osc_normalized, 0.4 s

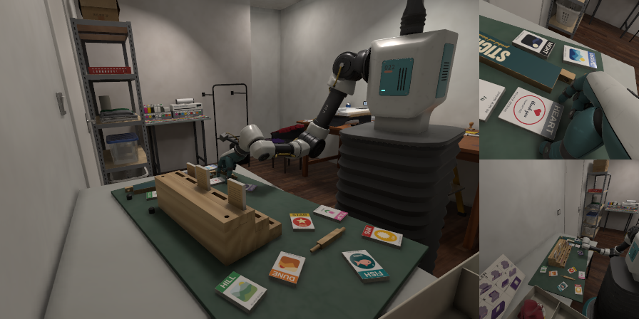R 427 -468 28, 33 -8 -94, -19 -98 1, 43, tips 15 7 125, 15 86 125, 6 44 74, -10 41 66, -22 39 59. Base. Camera 963 324 387, -59 -75 -29, -78 63 -4

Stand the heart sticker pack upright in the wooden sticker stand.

[-0.006, 0.001, -0.005, -0.003, -0.018, 0.001, 0.22, -0.001, 0.031, 0.000, 0.000, -0.040, 0.000, 0.000, 0.000, 0.000, 0.000, 0.000, 0.000, 0.000, 0.000, 0.000, 0.000, 0.000, 0.000]
